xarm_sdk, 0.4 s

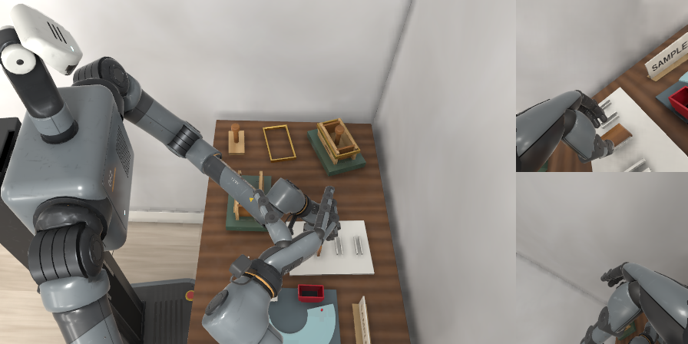R 467 -194 1443, 5 100 3, 99 -5 -10, 96, tips 17 -13 122, 29 106 123, 6 107 125, -18 107 121. L 608 -11 947, 5 0 -100, -99 10 -5, 32, tips 16 -23 123, 26 -71 124, 6 -71 125, -13 -40 67. Camera 364 -571 2024, 7 60 -80, 99 -11 0
right.set_servo_cartesian([466.5, -193.6, 1443.1, -73.7, -83.9, -19.3])
right.set_gripper_position(850)
right.move_thumb(16.8, -12.7, 121.9)
right.move_index(29.1, 106.0, 123.5)
right.move_middle(5.6, 107.0, 124.6)
right.move_ring(-18.0, 106.8, 121.1)
left.set_servo_cartesian([607.9, -10.7, 946.6, -177.4, 0.3, -95.5])
left.set_gripper_position(282)
left.move_thumb(16.5, -22.6, 123.2)
left.move_index(25.7, -70.9, 124.5)
left.move_middle(5.6, -71.0, 124.6)
left.move_ring(-13.1, -40.0, 66.9)

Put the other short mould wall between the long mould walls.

left.set_servo_cartesian([606.7, -9.1, 932.3, -177.4, 0.2, -95.6])
left.set_gripper_position(204)
left.move_thumb(16.5, -26.6, 123.3)
left.move_index(25.7, -66.9, 124.5)
left.move_middle(5.6, -65.1, 124.6)
left.move_ring(-13.1, -40.0, 67.0)
